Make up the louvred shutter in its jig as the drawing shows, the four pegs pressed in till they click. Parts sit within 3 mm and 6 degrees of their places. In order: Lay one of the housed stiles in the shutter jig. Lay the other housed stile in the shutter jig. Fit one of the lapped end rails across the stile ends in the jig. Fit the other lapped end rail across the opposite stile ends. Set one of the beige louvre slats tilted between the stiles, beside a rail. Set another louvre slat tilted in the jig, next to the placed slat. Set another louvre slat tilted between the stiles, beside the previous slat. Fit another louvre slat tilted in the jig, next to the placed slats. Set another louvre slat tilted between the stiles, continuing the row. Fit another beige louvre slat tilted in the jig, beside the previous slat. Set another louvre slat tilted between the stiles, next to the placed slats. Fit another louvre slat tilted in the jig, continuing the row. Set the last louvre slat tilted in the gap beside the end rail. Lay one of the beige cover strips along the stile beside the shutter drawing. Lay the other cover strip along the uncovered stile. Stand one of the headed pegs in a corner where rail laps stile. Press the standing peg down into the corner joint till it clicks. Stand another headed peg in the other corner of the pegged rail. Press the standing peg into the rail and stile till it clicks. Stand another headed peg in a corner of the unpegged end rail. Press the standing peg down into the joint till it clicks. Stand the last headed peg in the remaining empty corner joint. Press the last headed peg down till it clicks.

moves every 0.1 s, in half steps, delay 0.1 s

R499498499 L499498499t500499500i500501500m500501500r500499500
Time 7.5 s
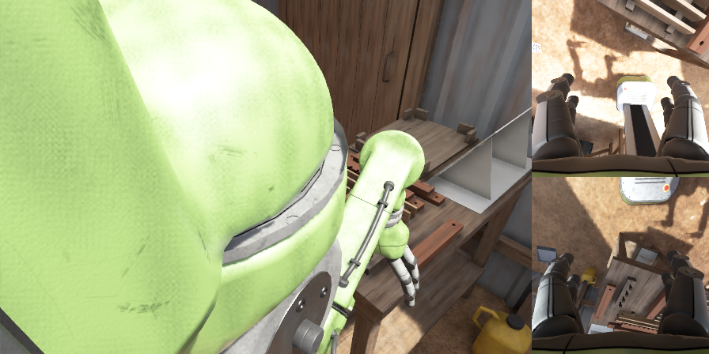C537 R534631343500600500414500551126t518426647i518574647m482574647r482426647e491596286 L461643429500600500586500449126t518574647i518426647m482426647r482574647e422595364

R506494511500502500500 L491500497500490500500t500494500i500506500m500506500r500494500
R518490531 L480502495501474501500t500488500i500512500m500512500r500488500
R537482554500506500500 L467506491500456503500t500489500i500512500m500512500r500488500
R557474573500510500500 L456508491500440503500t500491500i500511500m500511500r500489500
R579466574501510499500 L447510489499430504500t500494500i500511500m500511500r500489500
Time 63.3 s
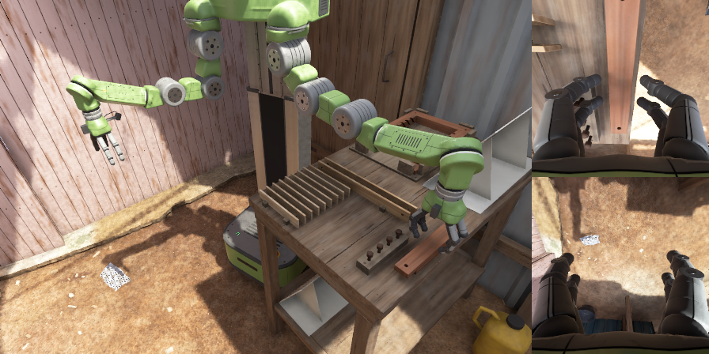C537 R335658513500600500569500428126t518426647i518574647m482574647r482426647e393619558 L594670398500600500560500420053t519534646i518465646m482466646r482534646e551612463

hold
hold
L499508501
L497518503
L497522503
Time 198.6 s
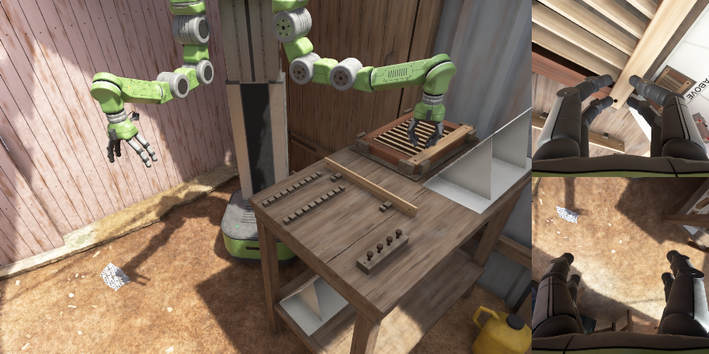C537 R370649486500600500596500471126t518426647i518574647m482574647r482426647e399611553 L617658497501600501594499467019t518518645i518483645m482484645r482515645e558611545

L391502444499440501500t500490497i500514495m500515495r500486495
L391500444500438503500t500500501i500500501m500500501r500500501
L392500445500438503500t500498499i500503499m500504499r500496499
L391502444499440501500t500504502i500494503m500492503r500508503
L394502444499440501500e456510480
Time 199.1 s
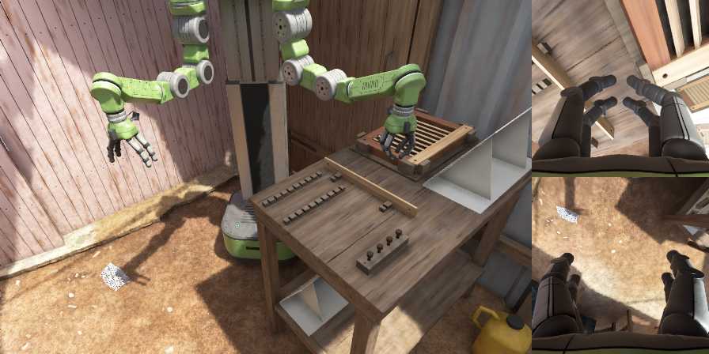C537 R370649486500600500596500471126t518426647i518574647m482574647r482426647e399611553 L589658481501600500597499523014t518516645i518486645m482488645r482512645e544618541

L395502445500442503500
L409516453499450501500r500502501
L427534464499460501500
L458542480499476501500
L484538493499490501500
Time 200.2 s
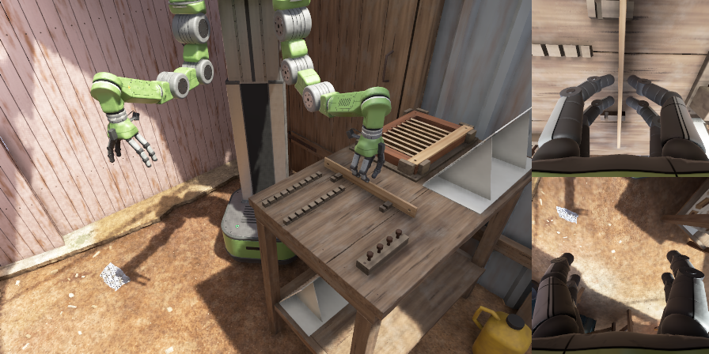C537 R370649486500600500596500471126t518426647i518574647m482574647r482426647e399611553 L567668470500600500580500560018t518517646i518484646m482483646r482517647e536625537

L501514501
L501520501
L501518501
L500512503
hold
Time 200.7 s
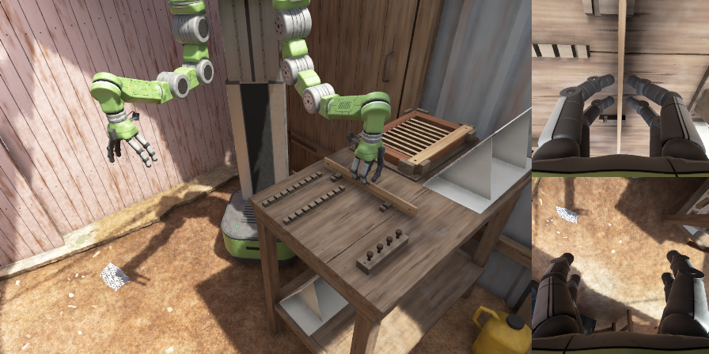C537 R370649486500600500596500471126t518426647i518574647m482574647r482426647e399611553 L568672469500600500580500560018t518517646i518484646m482483646r482517647e536627537

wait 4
L500498503
hold
hold
L500500503t500496500i500504500m500504500r500495500
hold
L501500501t500496500i500504500m500505500r500495500
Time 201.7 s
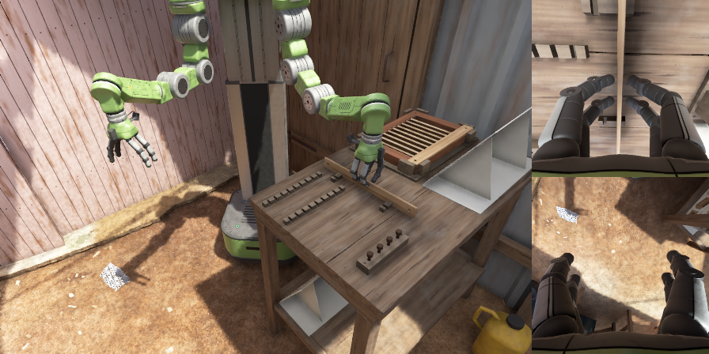C537 R370649486500600500596500471126t518426647i518574647m482574647r482426647e399611553 L568673470500600500580500560014t518515646i518485646m482485646r482515647e536628538

L501502501t500496500i500504500m500505500r500494500
Lt500496500i500504500m500505500r500495500
L499500501t500496500i500504500m500505500r500494500
Lt500499500i500501500m500502500r500497499
Lt500490495i500516492m500517492r500482491
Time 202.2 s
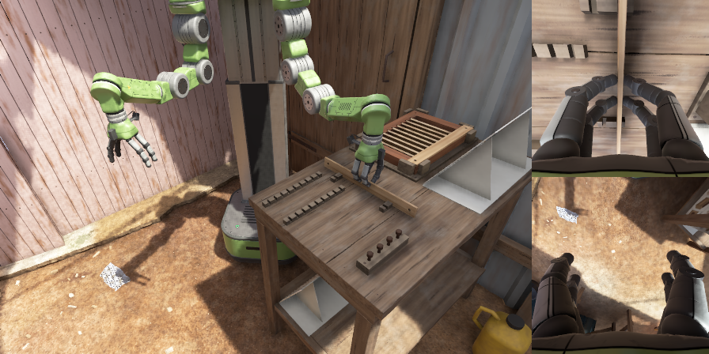C537 R370649486500600500596500471126t518426647i518574647m482574647r482426647e399611553 L568673469500600500580500560006t518510647i518489647m482489647r482510648e536628538

L500496503t500479488i500531481m500532480r500468479
L500490503t500473483i500540472m500540470r500460470
L500470503i500538473m500539471
L500448506501502499500m500539472r500461472
L506424514504502496500m500538473
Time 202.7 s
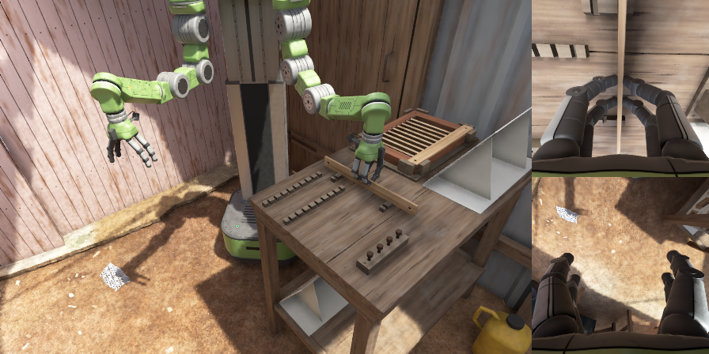C537 R370649486500600500596500471126t518426647i518574647m482574647r482426647e399611553 L568669470500600500580500560002t518508645i518491646m482491646r482508646e536625537

L515416528508500488500
L533438558518498475500
L549470588527500465500
L558488599533500459500
L561492601534500458500
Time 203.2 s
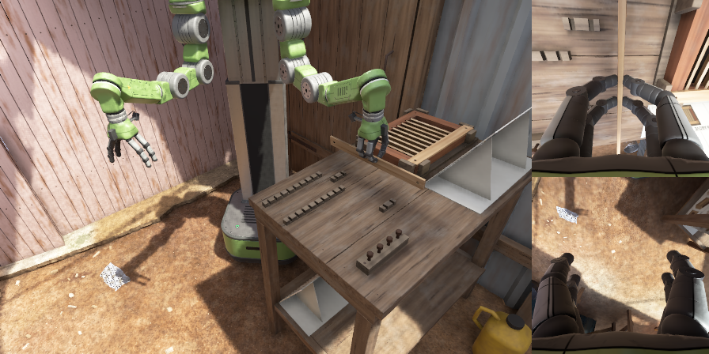C537 R370649486500600500596500471126t518426647i518574647m482574647r482426647e399611553 L577655484520597514578476558002t518508645i518491645m482491646r482508646e533617543

L561494601533500457500
L560496600533500457500
L552506590531498461500
L542518575526498467500
L525530546516500480500
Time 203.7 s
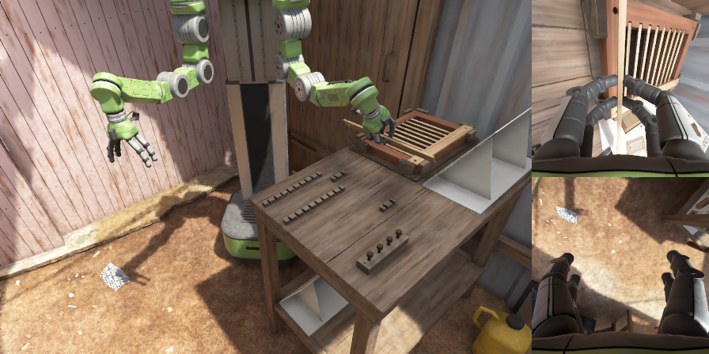C537 R370649486500600500596500471126t518426647i518574647m482574647r482426647e399611553 L593654510552577539561436546002t518508645i518491645m482491646r482508646e528624555

L508536518507500490500
L500532503
L499524501501500499500
L500514503
L500508503
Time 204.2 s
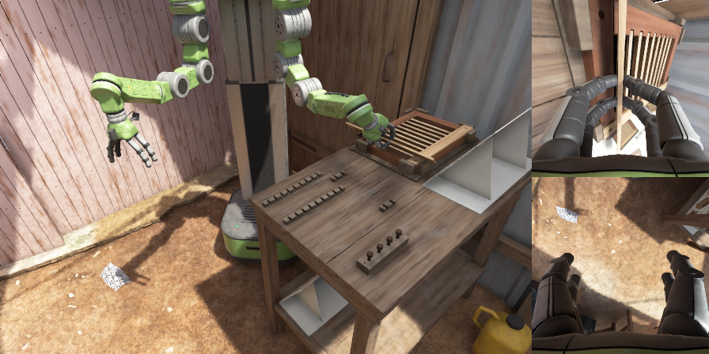C537 R370649486500600500596500471126t518426647i518574647m482574647r482426647e399611553 L595662514557571543556429542002t518508645i518491645m482491646r482508646e527628556

hold
hold
hold
L499500501t500487494i500521490m500522489r500478489
L497500500t500501500i500501500m500501500r500499500
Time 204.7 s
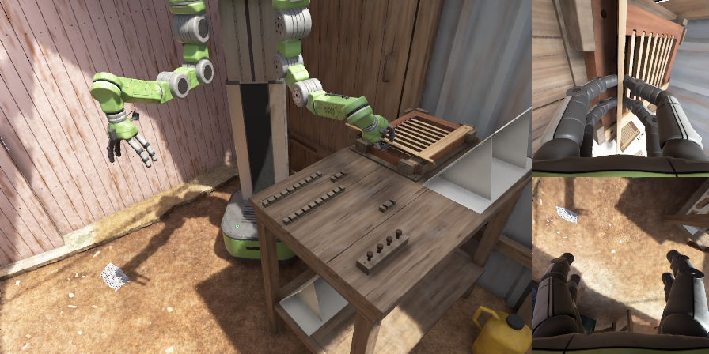C537 R370649486500600500596500471126t518426647i518574647m482574647r482426647e399611553 L595663514557571543556429542002t518508645i518491646m482491646r482508646e527628556

Li500499500m500499500r500501500
Lt500501500i500499500m500499500r500501500
Lt500501499i500499499m500499499r500501499
L499500501t500502499i500498499m500498499r500502499
L494500497t500506500i500495499m500495499r500507499
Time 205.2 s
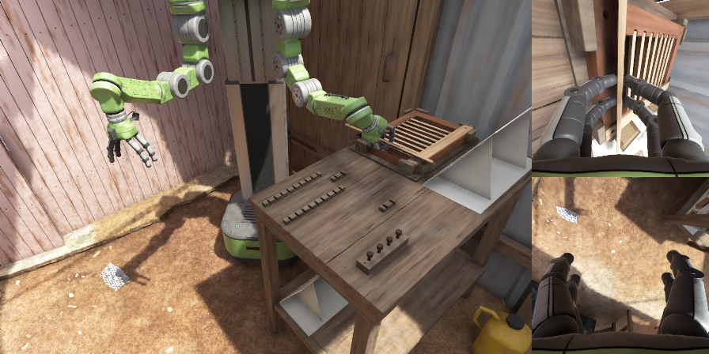C537 R370649486500600500596500471126t518426647i518574647m482574647r482426647e399611553 L594663513557571543556429542008t518511645i518488646m482488646r482511646e527629556

L488498492t500505501i500495500m500495500r500506500
L483498489i500497501
L480498489t500501501
L480498489t500501501
L481498488
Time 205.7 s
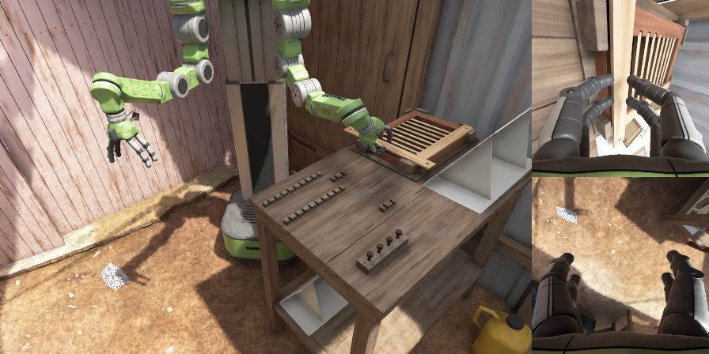C537 R370649486500600500596500471126t518426647i518574647m482574647r482426647e399611553 L590663510557570542556429542018t518517646i518483646m482483646r482517646e526628555

L488500492
hold
hold
hold
L503484506495500506500t500506500i500494500m500494501r500506501
L507472510488500516500t500511500i500488500m500489501r500512501
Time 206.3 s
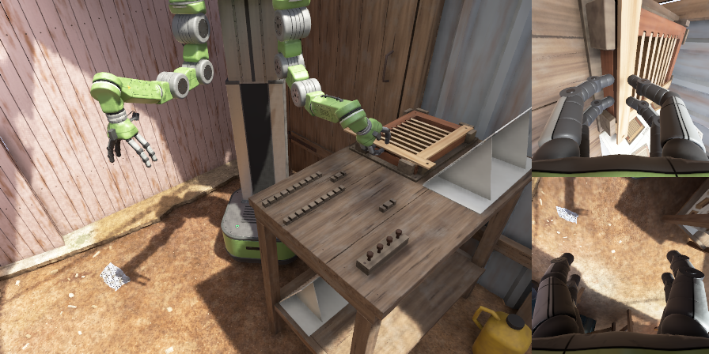C537 R370649486500600500596500471126t518426647i518574647m482574647r482426647e399611553 L589663509556571542557430543018t518517647i518483646m482483646r482517646e526627554

L512478517478500529500t500516500i500484500m500484500r500516500
L518488522469500542500
L522496526463500551500
L526496528462500552500i500497500m500497500r500503500
Re500502497 L522498526465500549500e537478522
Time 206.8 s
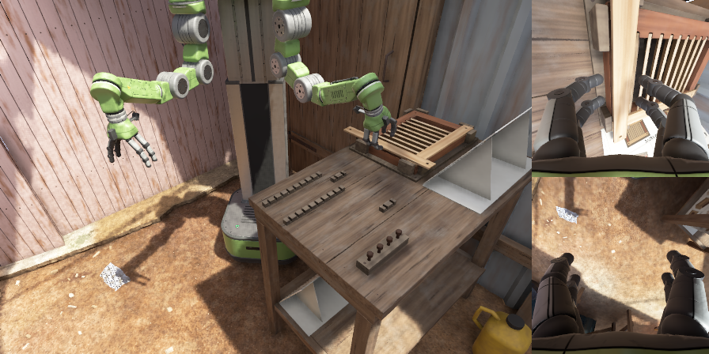C537 R370649486500600500596500471126t518426647i518574647m482574647r482426647e399611553 L592660513528594521575466556051t518534647i518467647m482467646r482533646e532624560

L518500522469500542500
L512512517478500529500
L506522508488500516500
L502514504
L500504503
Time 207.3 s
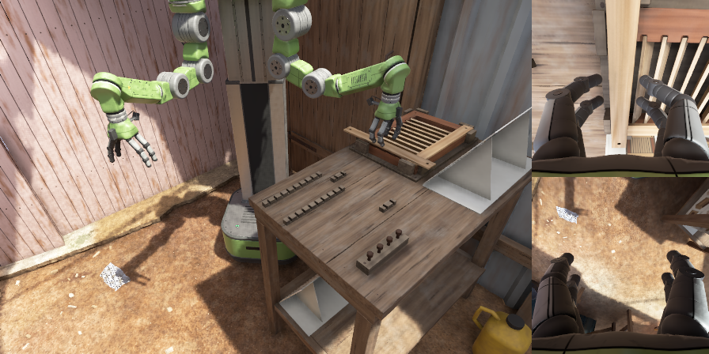C537 R370649486500600500596500471126t518426647i518574647m482574647r482426647e399611553 L595663516500600500580500560052t518534647i518466647m482466647r482534647e538623563

hold
hold
hold
L499506504
L499514504
L499518504
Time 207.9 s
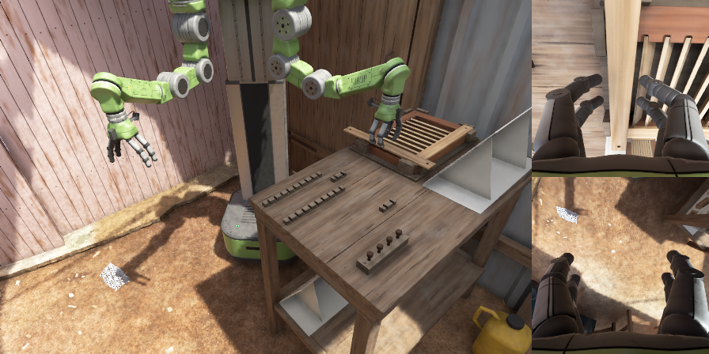C537 R370649486500600500596500471126t518426647i518574647m482574647r482426647e399611553 L595664517500600500580500560052t518534647i518466647m482466647r482534647e537624563

L500516503
L500510503
hold
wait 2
L499500501t500495500i500505500m500505500r500495500
hold
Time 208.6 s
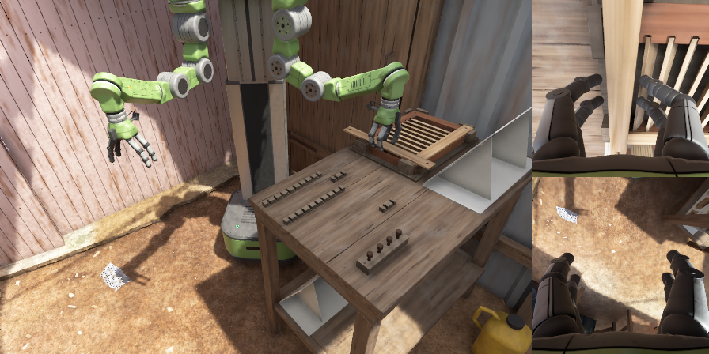C537 R370649486500600500596500471126t518426647i518574647m482574647r482426647e399611553 L595667517500600500580500560050t518533647i518467647m482467647r482533647e537626564

L500502500t500495500i500505500m500505500r500495500
Lt500494500i500505500m500505500r500495500
L500502503t500494500i500505500m500505500r500495500
Lt500494500i500505500m500505500r500495500
Lt500498500i500502500m500501500r500499500
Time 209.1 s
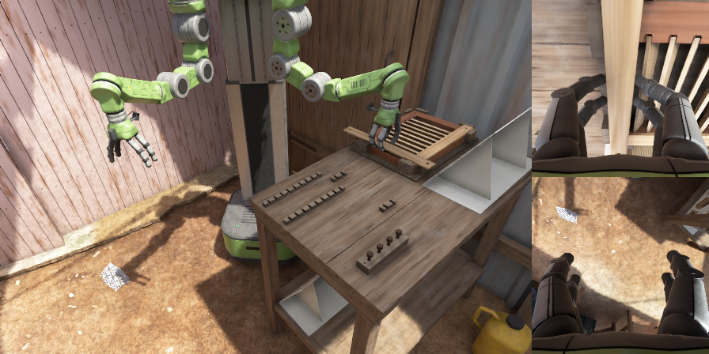C537 R370649486500600500596500471126t518426647i518574647m482574647r482426647e399611553 L595668517500600500580500560036t518525647i518473647m482474647r482526647e537626564

Lt500488496i500518495m500518495r500483495
Lt500476490i500534486m500533486r500468486
Lt500469485i500543477m500543477r500458478
L499496501
L499488501m500542478r500460479
L500470503500498500500
L503454508500494500500
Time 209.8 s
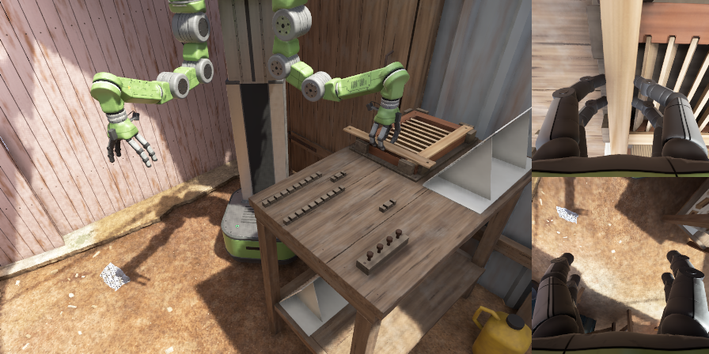C537 R370649486500600500596500471126t518426647i518574647m482574647r482426647e399611553 L595665517500600500580500560033t519524646i518474646m482475646r482524646e537625563

L511460524500476500500
L520476540501456501500
L526490552501444501500
L527496553500440500500
L527500553500438500500
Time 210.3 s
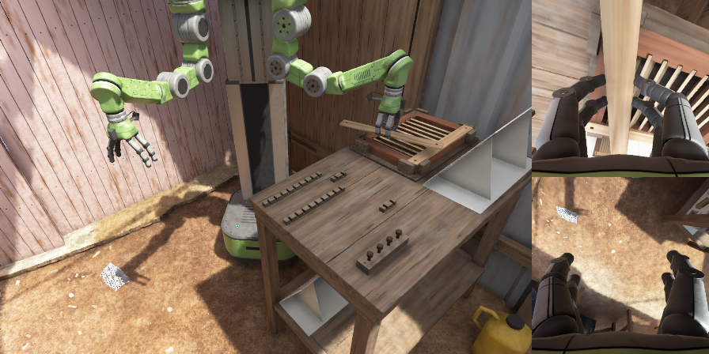C537 R370649486500600500596500471126t518426647i518574647m482574647r482426647e399611553 L600659527500600500550500586033t519524646i518474646m482475646r482524646e539622566

L527502553500438500500
L526500554500440500500
L527500556501440501500
L527500556501440501500
L526500554500440500500
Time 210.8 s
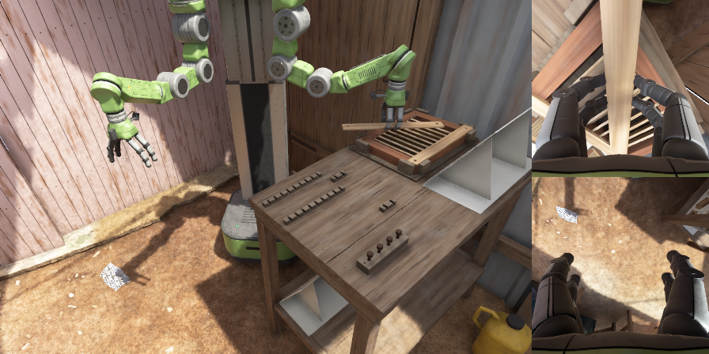C537 R370649486500600500596500471126t518426647i518574647m482574647r482426647e399611553 L607660541499600500495500600033t519524646i518474646m482475646r482524646e542624570

L526500554500438500500
L527500553500440500500
L524504550500444500500
L520510546500450500500
L509520534500468500500
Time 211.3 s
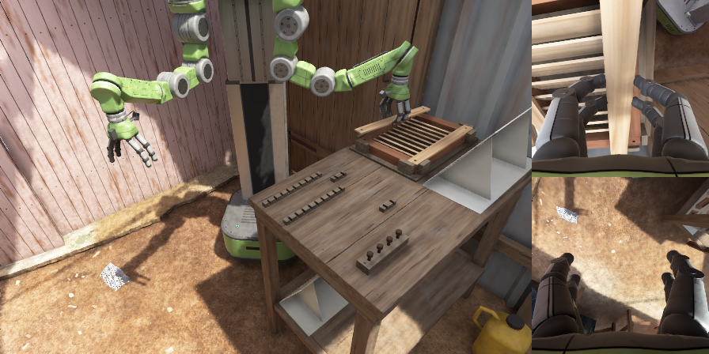C537 R370649486500600500596500471126t518426647i518574647m482574647r482426647e399611553 L614661554498600499445500583033t519524646i518474646m482475646r482524646e545626574

L501530520500486500500
L497520509
hold
hold
L499498501
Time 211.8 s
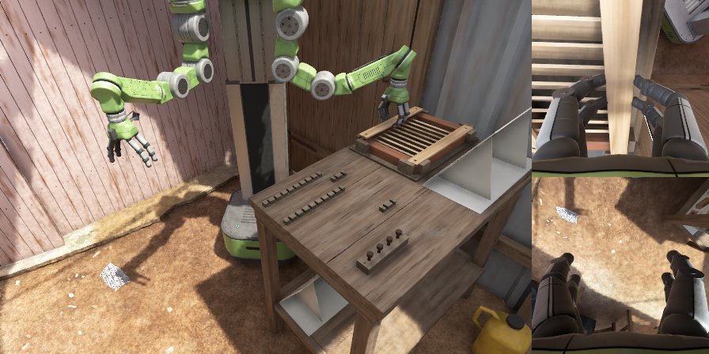C537 R370649486500600500596500471126t518426647i518574647m482574647r482426647e399611553 L614666557498600499440500580033t519524646i518474646m482475646r482524646e545630575

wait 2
L499504501
L499508501499502501500
L499510501
L499510504
L504504507
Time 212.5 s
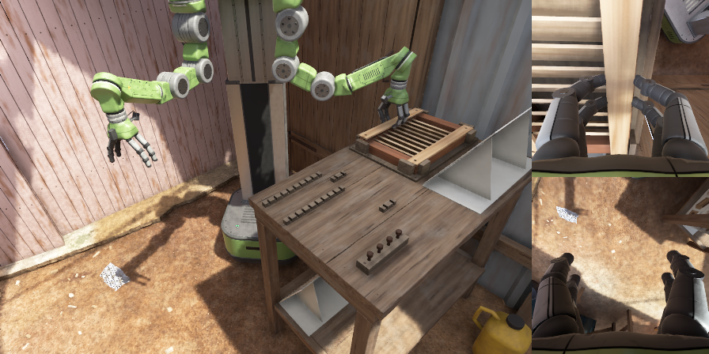C537 R370649486500600500596500471126t518426647i518574647m482574647r482426647e399611553 L614668557498600498441500580033t519524646i518474646m482475646r482524646e545631575

L507500510
L506502508500500497500
L500506506501500496500
L496504507
L493504507501500499500
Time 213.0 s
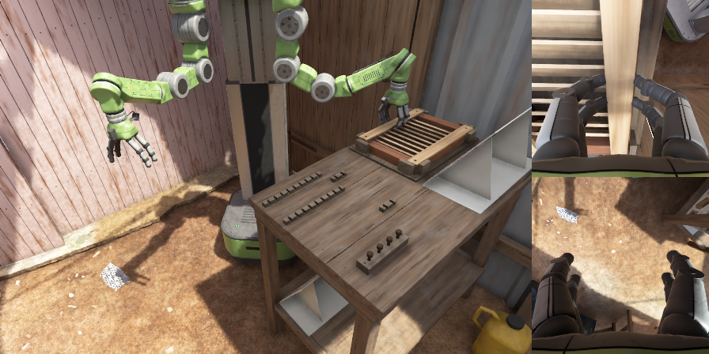C537 R370649486500600500596500471126t518426647i518574647m482574647r482426647e399611553 L614669558499600499441500581033t519524646i518474646m482475646r482524646e544633575

L496504504
L499504501
hold
L499500501
hold
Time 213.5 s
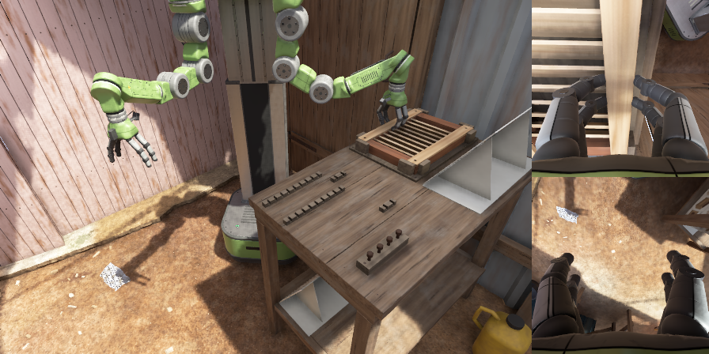C537 R370649486500600500596500471126t518426647i518574647m482574647r482426647e399611553 L614670558500600500441500580033t519523646i518474646m482475646r482524646e544633575

Le493468502
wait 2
Lt500478491i500534485m500533486r500469487
L499498501t500492498i500513497m500512497r500489497
Lt500501500i500500501m500500501r500500501
Lt500501500i500499500m500499500r500501500
Lt500501500i500499500m500499500r500501500
Lt500501499i500498499m500498499r500501499
Lt500506500i500495500m500495500r500505500
L499496501t500507500i500494500m500493500r500507500
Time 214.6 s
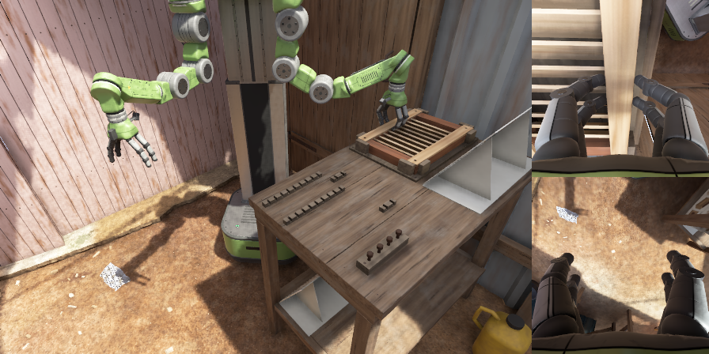C537 R370649486500600500596500471126t518426647i518574647m482574647r482426647e399611553 L614670558500600499441500580042t519528646i518470647m482471646r482528646e544633575

L499478501i500496500m500496500r500505500
L500458503r500503500
L500440503
L499432501
L499440501
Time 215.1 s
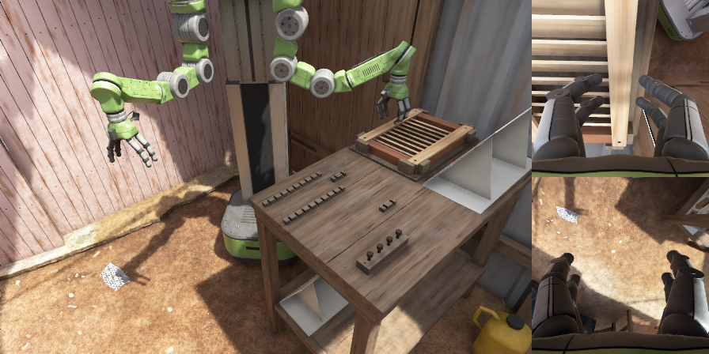C537 R370649486500600500596500471126t518426647i518574647m482574647r482426647e399611553 L614658558500600499441501580051t519533646i518466647m482467646r482533646e544624575

L500458503
L500478503
hold
hold
hold
hold
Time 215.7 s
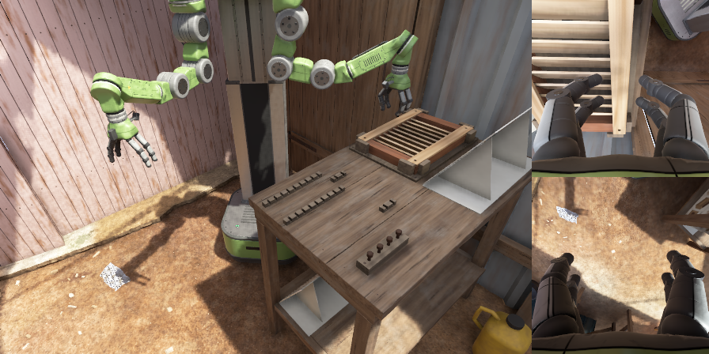C537 R370649486500600500596500471126t518426647i518574647m482574647r482426647e399611553 L614653558500600499441500580051t519533646i518466647m482467646r482533646e544618575

B506499505
B517498514
B529497524
B539497532
B547496538
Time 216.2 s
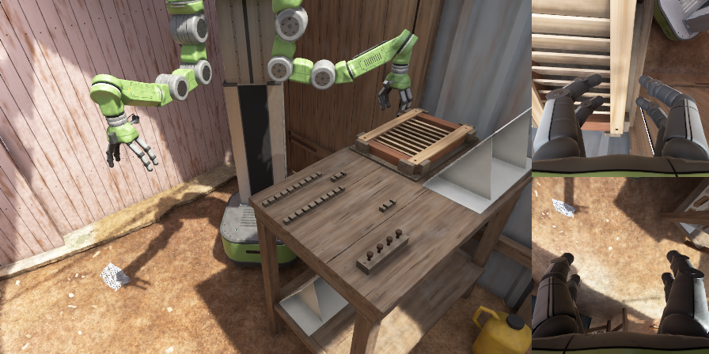C537 R376648470500600500597500477126t518426647i518574647m482574647r482426647e400611538 L614653558500600499436501577051t519533646i518466647m482467646r482533646e544618569

B552496542
B553496543
B550496541
B545496537
B538497532
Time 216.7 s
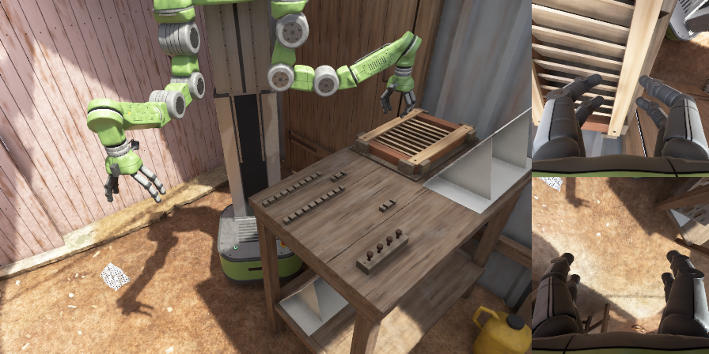C537 R393649429500600501600500492126t518426647i518574647m482574647r482426647e407611502 L615653552500600500425500566051t519533646i518466647m482467646r482533646e544618554

B528497524
B517498514
hold
hold
hold
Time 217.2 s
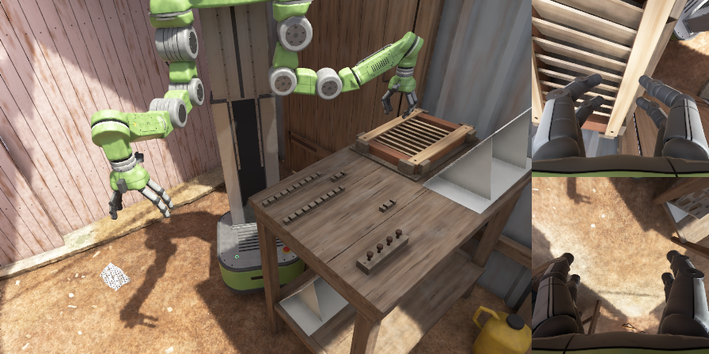C537 R400649419500600500600500497126t518426647i518574647m482574647r482426647e410611491 L616653552500600499422500562051t519533646i518466647m482467646r482533646e545618550

hold
hold
hold
hold
hold
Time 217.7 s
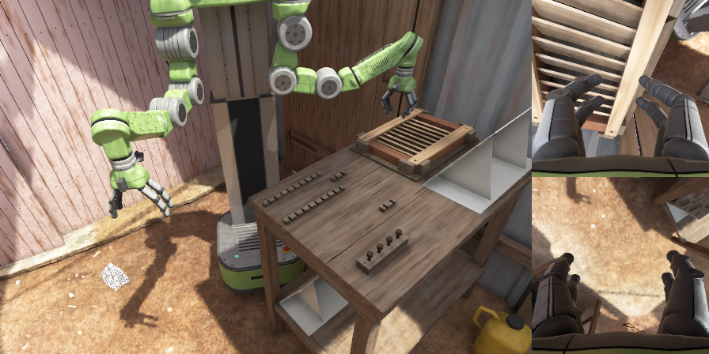C537 R400649418500600500600500497126t518426647i518574647m482574647r482426647e410611491 L616653551500600500422500562051t519533646i518466647m482467646r482533646e545618550

hold
hold
R499502501 L499502501
R500512500e500512497 L499512499e500512500
R500524500e500524500 L500522500e500524500
